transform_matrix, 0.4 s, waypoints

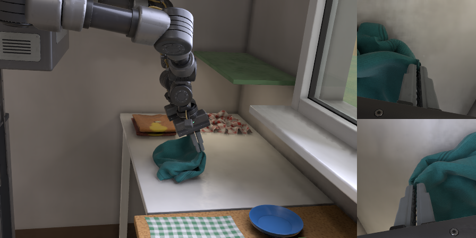R 585 -20 849, 38 4 -92, -92 -8 -38, 4. L 569 131 848, 38 3 -92, 92 9 38, 4. Base. Camera 316 -1285 1386, 14 94 -32, 99 -12 8
right matrix: 0.090 -0.919 0.383 0.585 -0.996 -0.082 0.037 -0.020 -0.003 -0.385 -0.923 0.849; gripper: 0.004
left matrix: -0.093 0.920 0.381 0.569 0.996 0.087 0.033 0.131 -0.003 0.382 -0.924 0.848; gripper: 0.004
base: 0.000 0.000 0.000

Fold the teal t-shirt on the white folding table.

right matrix: 0.096 -0.891 0.443 0.622 -0.995 -0.085 0.045 -0.016 -0.002 -0.446 -0.895 0.810; gripper: 0.006
left matrix: -0.093 0.894 0.439 0.606 0.996 0.084 0.040 0.136 -0.002 0.441 -0.898 0.809; gripper: 0.006
